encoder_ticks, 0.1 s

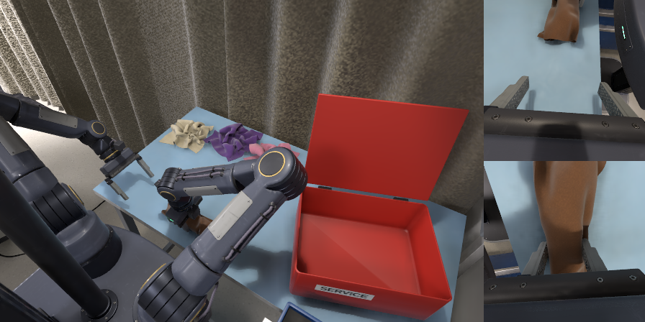R joints 5 57 55 128 -82 66 18, 311 -15 22, 16 0 -99, 99 1 16, 50. L joints 77 30 55 126 -6 44 -109, 308 214 54, 0 -67 -75, -100 -1 0, 108. Torso joints 515. Base. Camera -66 -451 868, 59 38 -72, 54 -84 0
2100,2693,2671,3507,1116,2797,2248,50,2921,2388,2674,3487,1980,2553,808,108,515,0,0,2048

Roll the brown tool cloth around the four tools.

2098,2694,2666,3507,1107,2796,2253,48,2921,2388,2674,3487,1980,2553,809,108,514,0,0,2048
